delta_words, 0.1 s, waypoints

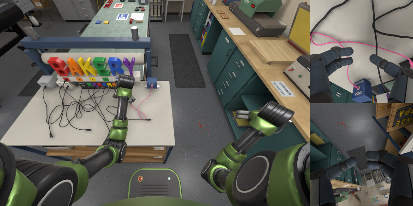R 485 585 318, -12 86 49, -98 -19 11, 18, tips 0 -18 130, 12 17 130, -12 17 130. L -184 660 490, 7 100 2, -71 4 71, 32, tips 0 25 129, 12 -24 130, -12 -24 131. Base. Head 0 55. Camera 740, 0 82 57, 100 0 0

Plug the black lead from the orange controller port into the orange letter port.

R right 0 tipaway 0 open 1t500500500i500501500m500501500 L right 43 down 7 near 40 cw 13t500500500i500500500m500500500 B500500500
